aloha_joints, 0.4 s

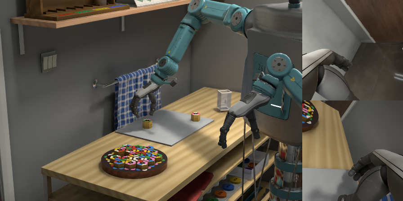R joints 28 98 -77 104 -5 -14 107, 321 -555 89, 0 -1 -100, 97 -22 1, 45, tips 15 17 125, 21 77 125, 4 77 126. L joints 31 39 -26 139 29 -107 46, 413 216 258, 0 0 -100, -100 0 0, 96, tips 15 12 123, 21 -106 124, 4 -106 125. Torso joints 349. Base. Camera 1230 1254 767, -44 -85 -29, -89 46 0
[0.545, 0.677, -0.447, 2.426, 0.513, -1.862, 0.811, 1.00, 0.015, 0.012, 0.123, 0.021, -0.106, 0.124, 0.004, -0.106, 0.125, 0.489, 1.714, -1.349, 1.809, -0.086, -0.242, 1.864, 0.47, 0.015, 0.017, 0.125, 0.021, 0.077, 0.125, 0.004, 0.077, 0.126, 0.349, 0.000, 0.000, 0.000]

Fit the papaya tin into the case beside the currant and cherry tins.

[0.545, 0.677, -0.448, 2.426, 0.513, -1.863, 0.811, 1.00, 0.015, 0.012, 0.123, 0.021, -0.106, 0.124, 0.004, -0.106, 0.125, 1.081, 1.733, -1.918, 1.678, -0.604, -0.007, 2.186, 0.47, 0.015, 0.016, 0.125, 0.021, 0.077, 0.125, 0.004, 0.077, 0.126, 0.349, 0.000, 0.000, 0.000]
